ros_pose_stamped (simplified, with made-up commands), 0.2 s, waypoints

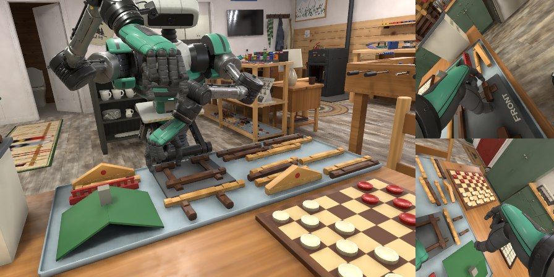R 697 -194 256, 0 0 -100, 82 57 0, 42, tips 15 8 125, 15 86 126, 6 44 74, -10 40 66, -22 39 59. L 519 -173 34, 0 -1 -100, 2 100 -1, 41, tips 15 -8 124, 15 -85 125, 6 -44 68, -10 -41 60, -22 -40 55. Base. Camera 1216 -326 340, -88 36 -32, 40 91 -6
right_pose: {position: {x: 0.6970, y: -0.1938, z: 0.2563}, orientation: {x: -0.462, y: -0.887, z: -0.001, w: 0.000}}
right_gripper: {position: 0.0420}
right_thumb: {thumb_x: 0.0149, thumb_y: 0.0078, thumb_z: 0.1245}
right_index: {index_x: 0.0150, index_y: 0.0857, index_z: 0.1257}
right_middle: {middle_x: 0.0062, middle_y: 0.0438, middle_z: 0.0741}
right_ring: {ring_x: -0.0097, ring_y: 0.0401, ring_z: 0.0658}
right_little: {little_x: -0.0216, little_y: 0.0394, little_z: 0.0592}
left_pose: {position: {x: 0.5194, y: -0.1734, z: 0.0341}, orientation: {x: -0.012, y: -1.000, z: 0.006, w: 0.000}}
left_gripper: {position: 0.0414}
left_thumb: {thumb_x: 0.0147, thumb_y: -0.0083, thumb_z: 0.1242}
left_index: {index_x: 0.0147, index_y: -0.0853, index_z: 0.1254}
left_middle: {middle_x: 0.0061, middle_y: -0.0441, middle_z: 0.0684}
left_ring: {ring_x: -0.0102, ring_y: -0.0414, ring_z: 0.0601}
left_little: {little_x: -0.0216, little_y: -0.0398, little_z: 0.0548}
base: {forward: 0.0000, left: 0.0000, turn_left: 0.000}

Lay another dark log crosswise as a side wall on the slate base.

right_pose: {position: {x: 0.6968, y: -0.1934, z: 0.2567}, orientation: {x: -0.458, y: -0.889, z: -0.004, w: 0.002}}
right_gripper: {position: 0.0429}
right_thumb: {thumb_x: 0.0148, thumb_y: 0.0081, thumb_z: 0.1245}
right_index: {index_x: 0.0143, index_y: 0.0857, index_z: 0.1256}
right_middle: {middle_x: 0.0062, middle_y: 0.0444, middle_z: 0.0726}
right_ring: {ring_x: -0.0097, ring_y: 0.0400, ring_z: 0.0654}
right_little: {little_x: -0.0213, little_y: 0.0393, little_z: 0.0586}
left_pose: {position: {x: 0.5191, y: -0.1733, z: 0.0351}, orientation: {x: -0.007, y: -1.000, z: 0.002, w: 0.000}}
left_thumb: {thumb_x: 0.0141, thumb_y: -0.0077, thumb_z: 0.1242}
left_index: {index_x: 0.0148, index_y: -0.0857, index_z: 0.1254}
left_middle: {middle_x: 0.0061, middle_y: -0.0431, middle_z: 0.0734}
left_ring: {ring_x: -0.0102, ring_y: -0.0417, ring_z: 0.0624}
left_little: {little_x: -0.0216, little_y: -0.0398, little_z: 0.0568}
base: {forward: -0.0001, left: 0.0004, turn_left: 0.000}
